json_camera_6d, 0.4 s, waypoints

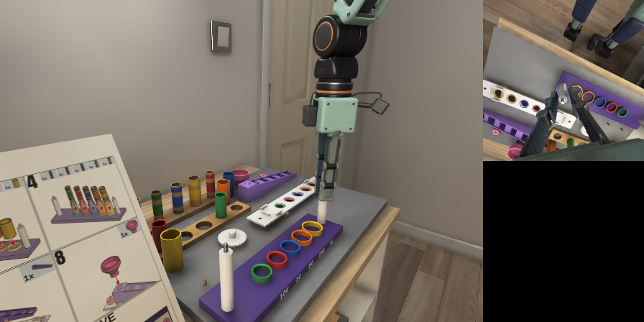R 168 53 554, 0 95 32, -2 32 -95, 26. Base. Camera 345, -1 -95 -32
{"arm": {"position": [0.168, 0.053, 0.554], "rotation": [1.000, 0.005, -0.025, -0.025, 0.318, -0.948], "gripper": 0.026}, "base": [0.000, 0.000, 0.000]}

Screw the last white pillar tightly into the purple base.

{"arm": {"position": [0.170, 0.054, 0.553], "rotation": [0.616, -0.250, 0.747, 0.787, 0.188, -0.587], "gripper": 0.026}, "base": [0.000, 0.000, 0.000]}
